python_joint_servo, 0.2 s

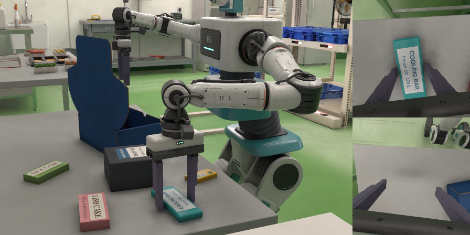R joints 107 69 -93 113 -79 100 -135, 399 -329 170, 0 0 -100, 0 100 0, 128. L joints 27 75 -26 94 77 -92 -68, 405 505 17, 0 0 -100, 98 20 0, 73. Torso joints 297. Base. Camera 648 1412 473, -25 -93 -26, -97 26 0
right.servo_j([1.868, 1.200, -1.622, 1.966, -1.383, 1.737, -2.363])
right.gripper.move(0.128)
left.servo_j([0.473, 1.314, -0.462, 1.639, 1.343, -1.608, -1.192])
left.gripper.move(0.073)
torso.move(0.297)
base.move(0.000, 0.000, 0.000)

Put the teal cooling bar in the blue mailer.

left.gripper.move(0.056)
